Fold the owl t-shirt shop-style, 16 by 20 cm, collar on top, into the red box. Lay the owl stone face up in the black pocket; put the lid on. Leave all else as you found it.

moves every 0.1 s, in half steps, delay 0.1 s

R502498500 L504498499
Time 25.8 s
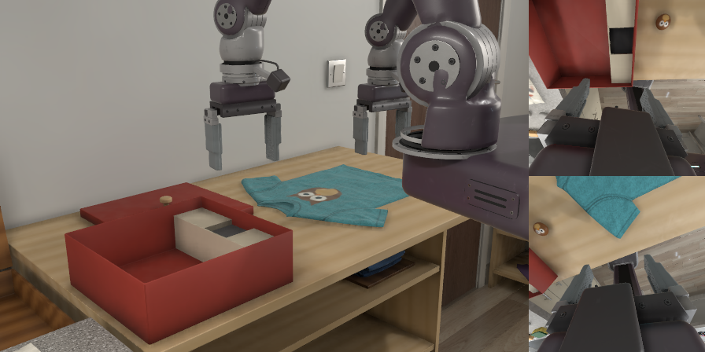C517 R559573538500600500587500550094e597463512 L492563481499600500587500549094e529452457

B502497502
B508489507
B517479513
B525469519
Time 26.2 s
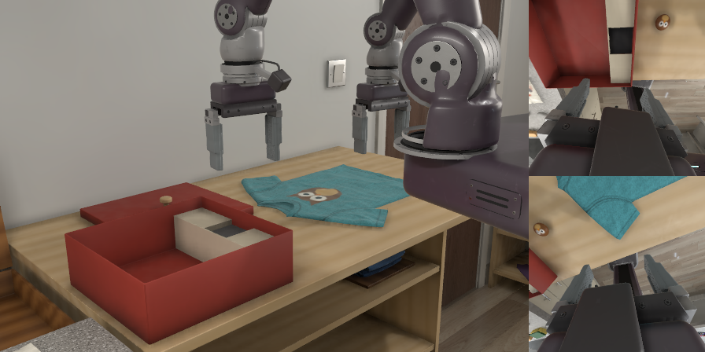C517 R558573539501600501586499551094e597463514 L492563482500600501586500551094e529452458

B531461524
B536455528
R502500502 B539452530
B540451531
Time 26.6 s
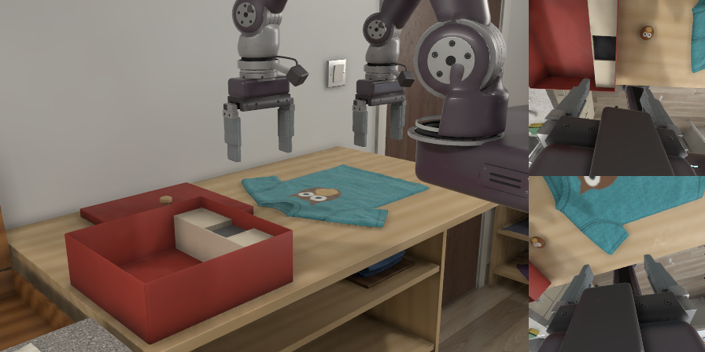C517 R560573558500600500582500557094e600463533 L499563495499600500582501557094e536452472

B538453530
B534458527
L501498496 B529464522
B523471518
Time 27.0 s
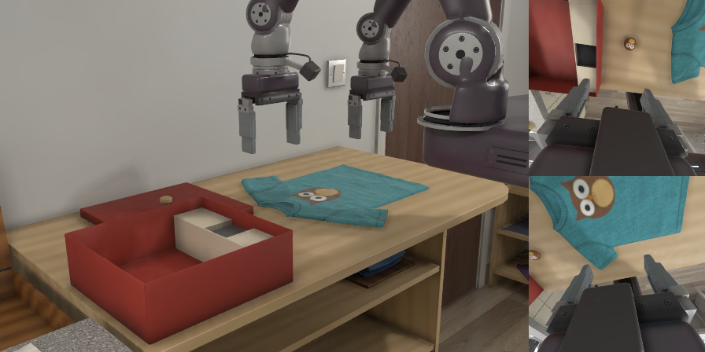C517 R559573577500600500577500564094e601463555 L503563510499600500577501564094e543452489

B515481512
B507492505
hold
hold
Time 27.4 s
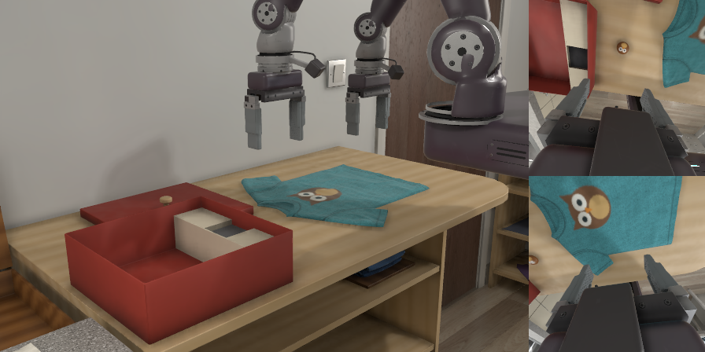C517 R559573584500600500575500566094e601462566 L505563515499600500575501566094e545452497

hold
hold
hold
hold
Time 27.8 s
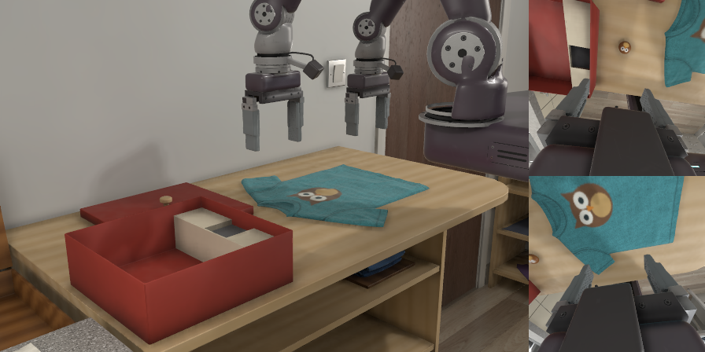C517 R558573582501600500575499566094e601463565 L504563514499600500575500566094e545452497

hold
hold
hold
R503502510500492500500 L502502512500508500500
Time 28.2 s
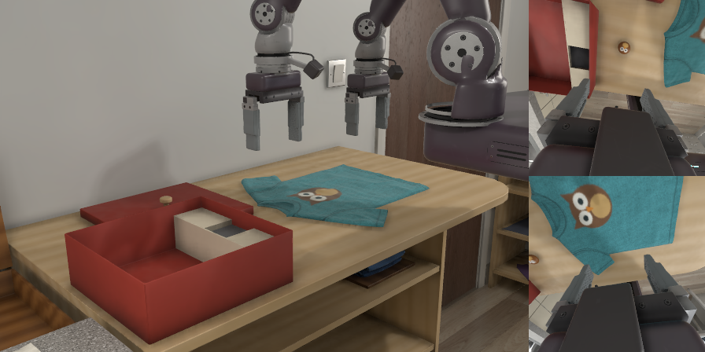C517 R558573583501600500575499566094e601462566 L504563514499600500575500566094e545452497

R506504523500484500496 L500508526500516500496
R506508538500474500500 L498512541500526500500
R507510544500468500496 L495516549500532500496
R507510545500466500500 L496518553500536500500
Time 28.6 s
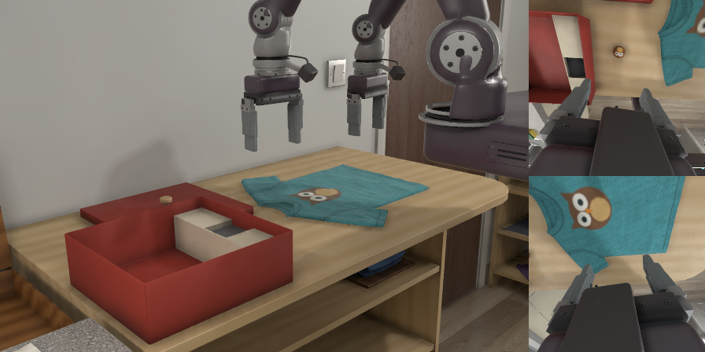C517 R559574588501600500564499577087e600464568 L503565520500600500584500554087e543454500

R507508545500466502497 L496516551500536502497
R507510545500466502500 L496516551502534502500
R507510544502466502497 L498516551502534500497
R507510544502466500500 L498516551502534500500
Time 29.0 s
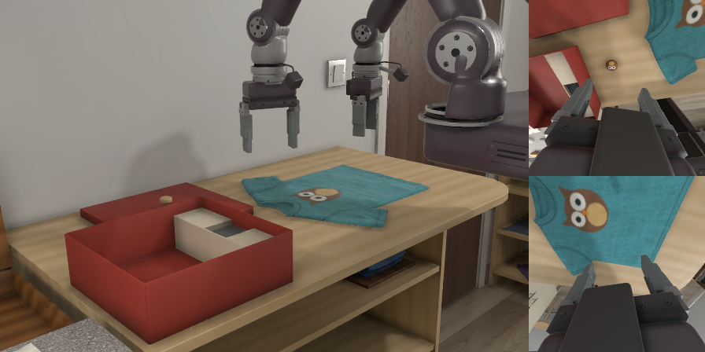C517 R560577598500600500543500590081e600467574 L502570532500600500595500531081e540458508

R505508546500466500497 L496516551500534500497
R507510545500466500500 L494518552500534500500
R507510545502464502500 L494518552502536502500
R507510545502464502500 L496518551502534502500
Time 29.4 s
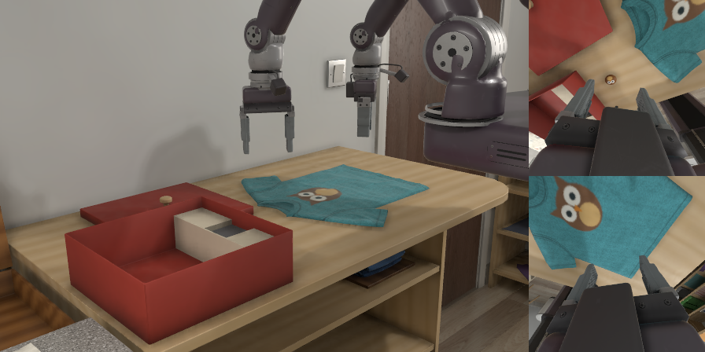C517 R561580608500600500518500598078e600470580 L500574543500600499600500505078e537463515

R507508545500466500495 L498516551502534500495
R505510544500466500500 L495516549502534500500
R505510544502466500497 L495516549500534500497
R505510544502466500500 L496518551500534500500
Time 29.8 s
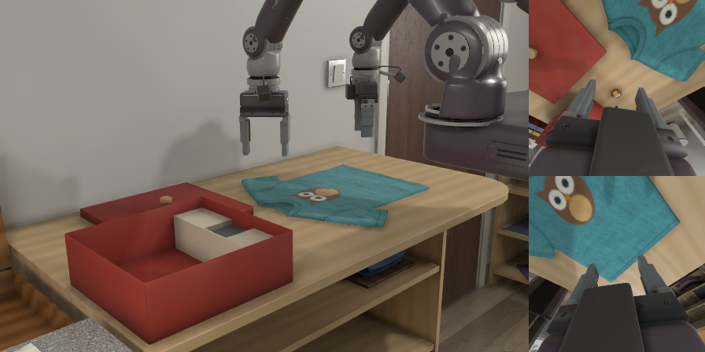C517 R562582618500600499491501600070e600474586 L499578554500600500598500479070e535469522

R507510544500466502497 L494518552502534502497
R507508545500466502500 L496518551502534502500
R507508545502466500497 L496516551502536500497
R507510545502466500500 L496516551502536500500
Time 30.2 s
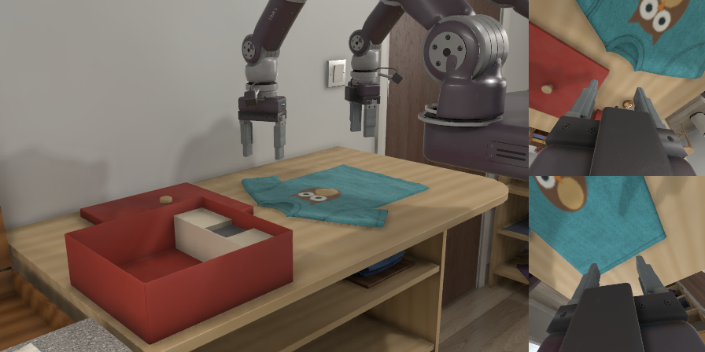C517 R563584628500600500466500594064e601479592 L498582566500600500589500454064e534476529

R505510544502466502497 L493518550502534500497
R505510544500466502500 L493518550500534502500
R506510542500466500500 L495516547500532502500
R505506534502474500500 L498512539502526500500
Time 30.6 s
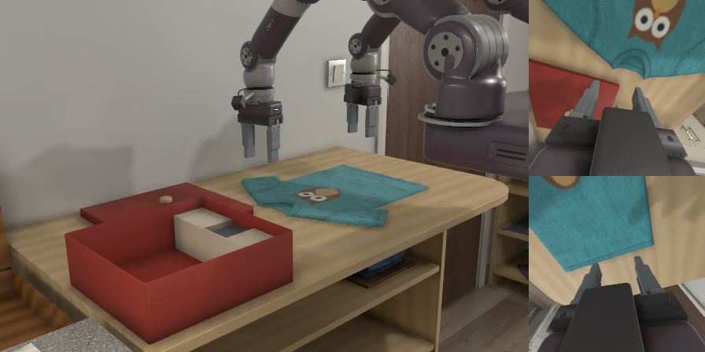C517 R564587638500600499443501582061e601485597 L496586577500600499574500433061e533485536

R503502522502482500500 L498508527502518500500
R503500510 L500502510
hold
R502498498500500502500 L502498498
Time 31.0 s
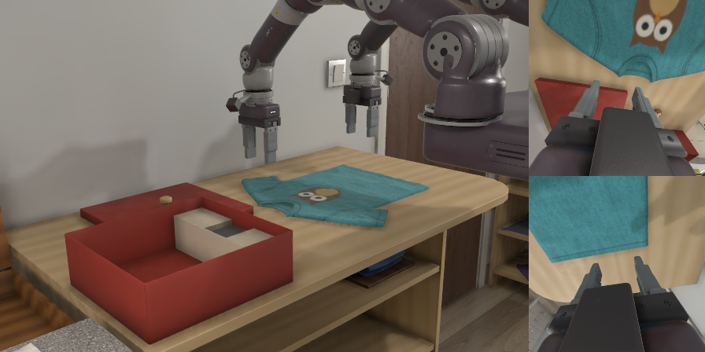C517 R565588643500600500434500575061e602489600 L496588582500600500566500425061e532490539

hold
L502498500500502500500
hold
L502498498
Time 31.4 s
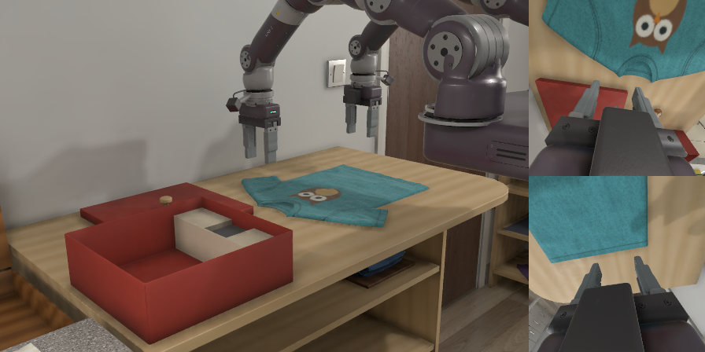C517 R565588642500600500434500575061e602489600 L496588582500600500566500425061e532490539

hold
hold
R501496496
R503496495 L501496496
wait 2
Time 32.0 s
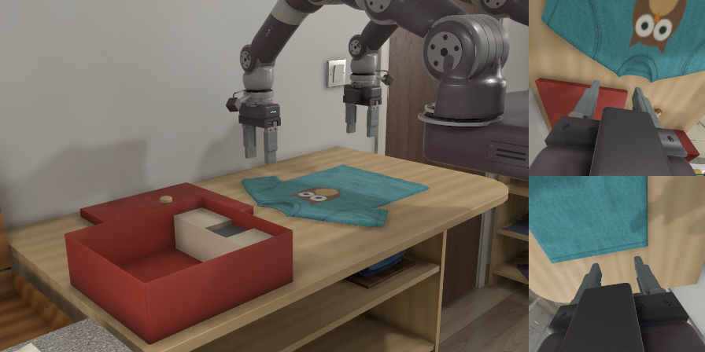C517 R565588642500600500434500575061e602488600 L496588582500600500566500425061e533490539

hold
R498512500500500500497 L503512504500500500497
R494528503 L503528510
R491544505500500500496 L504544516
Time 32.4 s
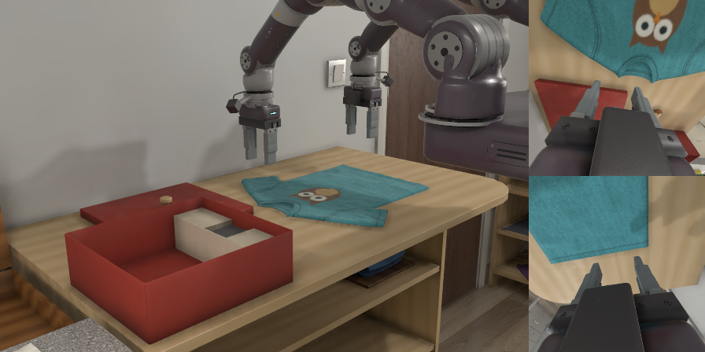C517 R564590642500600500434500575058e602489600 L496590582500600500566500425058e532491539

R489554506502500500495 L503554520500500502495
R489560506 L503560520
R491560505 L505560518
R493560505 L504560516502500500500
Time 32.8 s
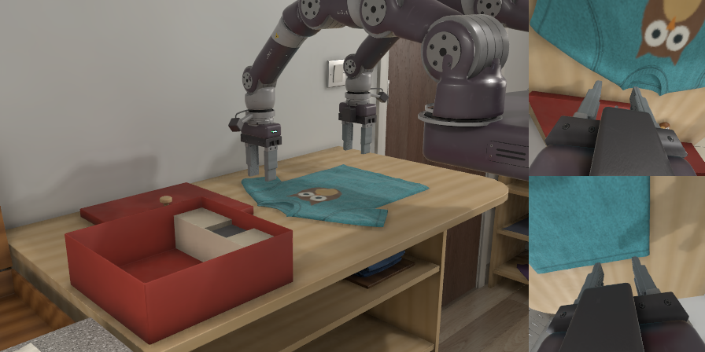C517 R562602644500600500434500575053e599499602 L496602587500600499566500425053e532501543

R494556503 L504558512
R498546500 L503546504
R500532498 L502532500
R502514498 L502514498
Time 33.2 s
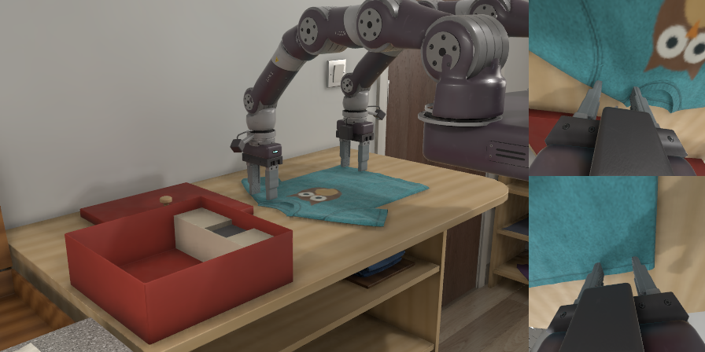C517 R561613645500600500434500575053e597511604 L497613589500600500566500425053e531513545

R502502498 L502504498500500500497
R502500498500500500497
L502502498
R500498500
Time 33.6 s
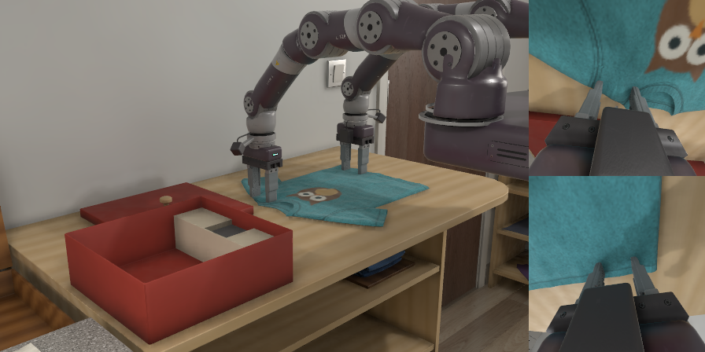C517 R561615645500600500434500575050e597513604 L497614589500600500566500425050e531515546

hold
hold
L502502498500500500503
R502498498500500500503
hold
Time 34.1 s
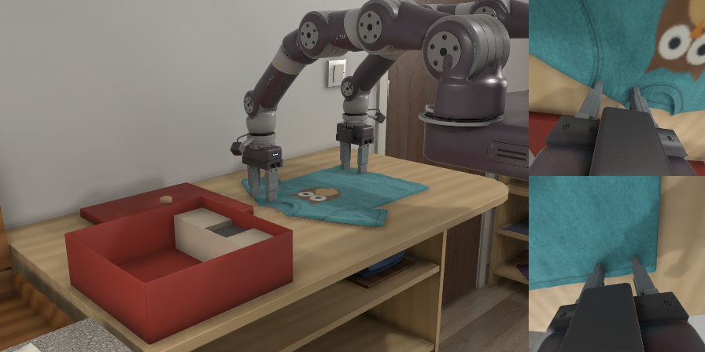C517 R561615645500600500434500575050e597514604 L497614589500600500566500425051e531515546

R500500498500500500497 L501502496500500500497
R500502498
hold
hold
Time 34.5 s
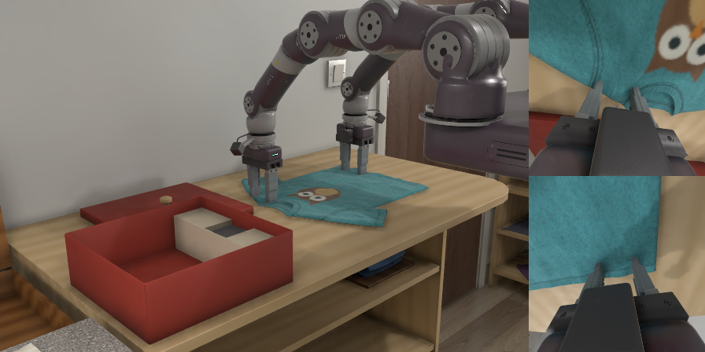C517 R561615645500600500434500575050e597514604 L497614589500600500566500425050e531515545

hold
hold
L502502498500500500503
R502500500500500500493 L502502498500500500493
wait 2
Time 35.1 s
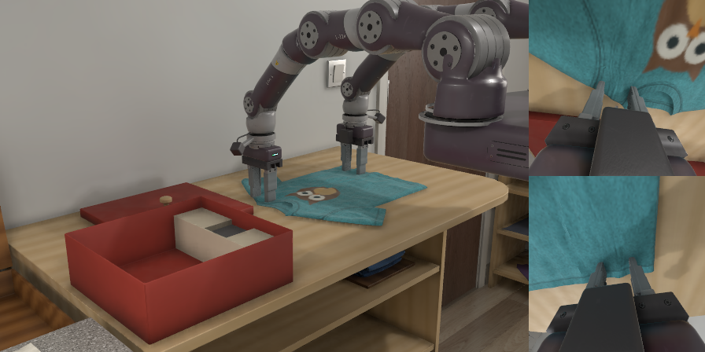C517 R561615645500600500434500575043e597514604 L497614590500600500566500425043e531515545

hold
R502500498500500500494 L503502495500500500494
hold
hold
